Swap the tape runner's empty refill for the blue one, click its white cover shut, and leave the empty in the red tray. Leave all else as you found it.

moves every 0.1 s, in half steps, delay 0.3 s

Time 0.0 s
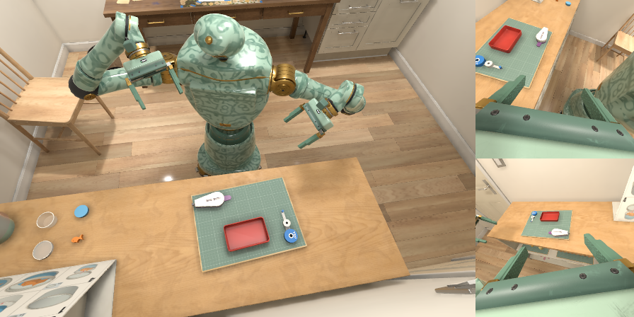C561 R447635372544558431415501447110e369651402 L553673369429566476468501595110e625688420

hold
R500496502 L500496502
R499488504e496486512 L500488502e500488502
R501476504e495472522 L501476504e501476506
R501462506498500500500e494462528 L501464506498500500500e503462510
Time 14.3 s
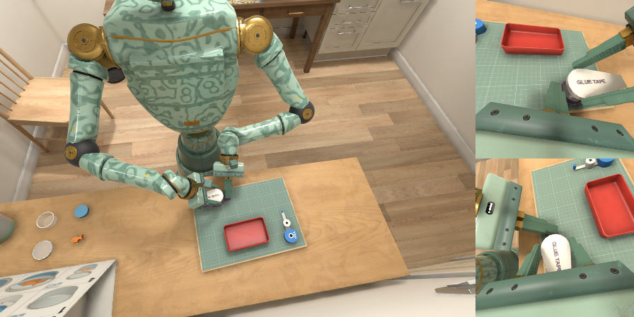C561 R485703322560579514522500403054e385655338 L494708322496561421400500505000e563667391

R400502461 L482488498514532498540
R400500461 L482490498517536496518
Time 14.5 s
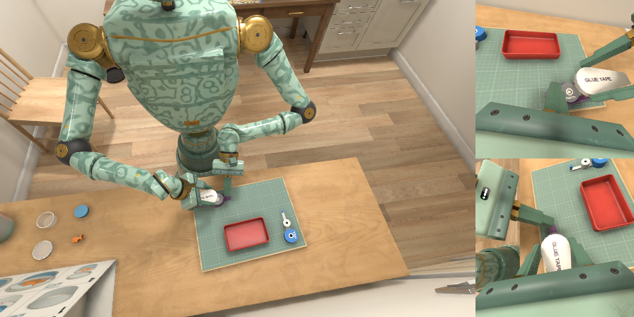C561 R478700319560579513522500403054e380652337 L493704322493563423400500509000e564665390

R402500459 L480492497517538496500
R400500459500502500500 L478492495517538496500
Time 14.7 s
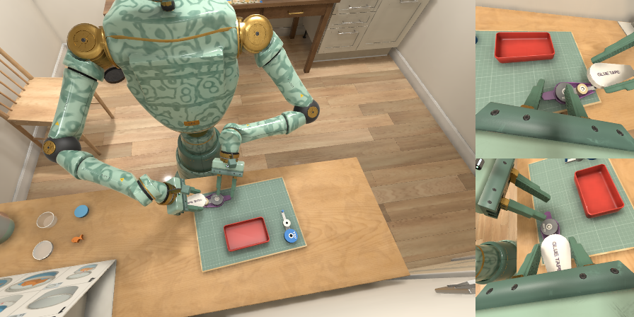C561 R468700315560579514522500403054e372651339 L491703322486567427402500519052e566662388

R402500461 L480492497517536494500
R414500467 L480492497517536492500
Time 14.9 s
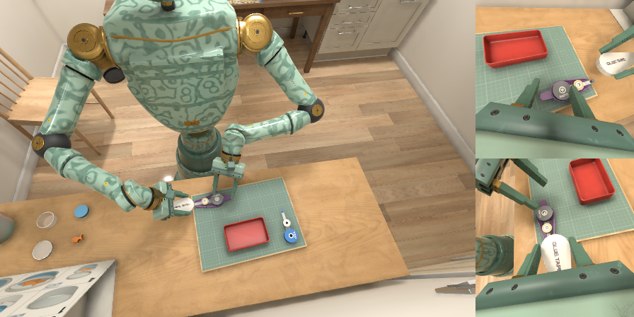C561 R458700311560579514522500403054e365649341 L489702322478571433405501531059e568658385

R427500470 L484492498515534492500e501454464
R452502482 L490496499508522497500e499468478
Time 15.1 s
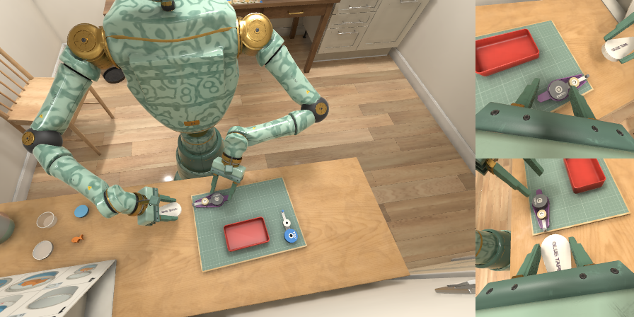C561 R448700307560579513522500402054e359647343 L487701321471575440410500544059e570653382

R475500491
hold
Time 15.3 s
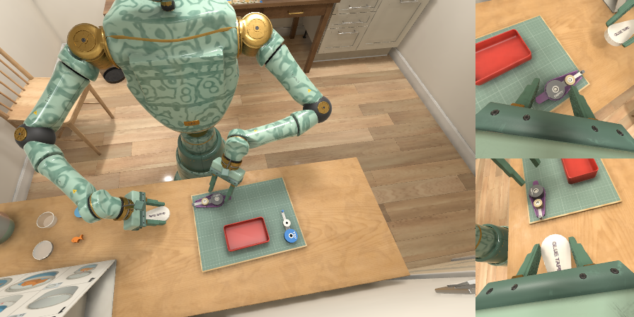C561 R439700303560579513521500402054e355645345 L485701321467579449417500555059e570649378

R498498500
hold
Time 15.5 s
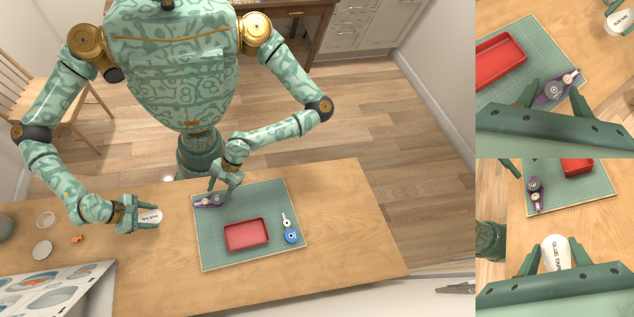C561 R434701302560579513522500402054e353644346 L484700321464581453420500561059e570645375

R500500500
L500502502
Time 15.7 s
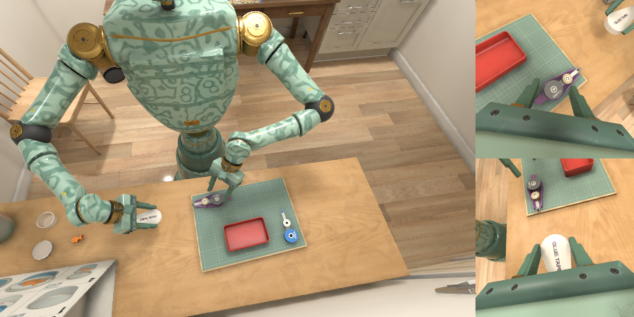C561 R434700301560579513522500402054e352644346 L484700321464581453420500561059e570645375

L494518499500502498500
L488536496500504498500
L488542496
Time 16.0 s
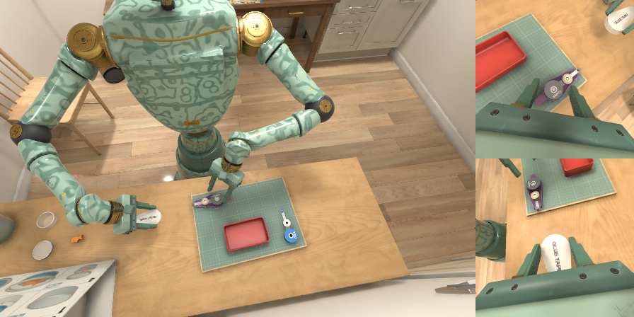C561 R434700301560579513522500402054e352644346 L484700321464581453420500561059e570645375

L494538499
L498532502
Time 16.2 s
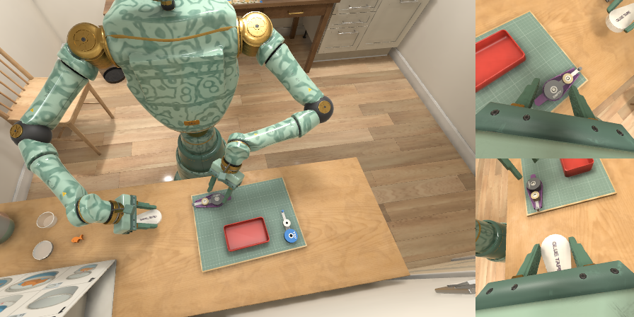C561 R434700301560579513522500402054e352644346 L483703321464581454421500561059e569645375

L500526502
L500516500
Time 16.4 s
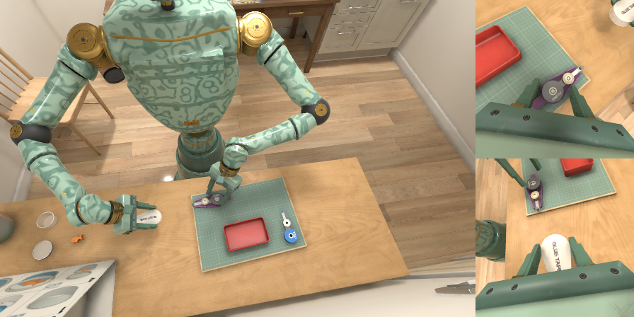C561 R434701301560579513522500402054e352644346 L482707320464581454421500562059e568647375

hold
hold
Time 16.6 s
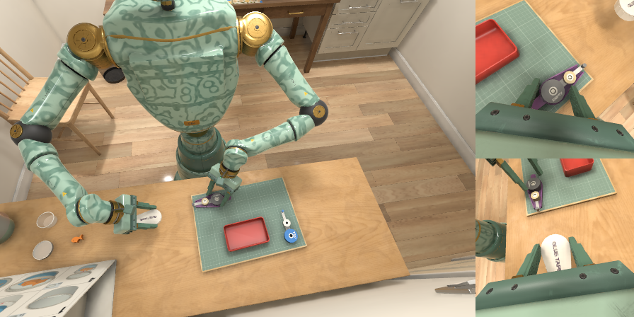C561 R434701301560579513522500402054e352644346 L482711320464581454421500562059e567649375

hold
hold
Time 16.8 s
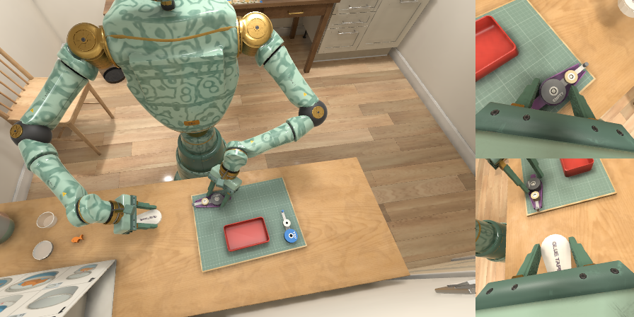C561 R434701301560579513522500402054e352644346 L482712320464581454421500562059e566650375

L502498502500500500460
L500498502500500500460
L500500500500500500460
L500500500500500500490
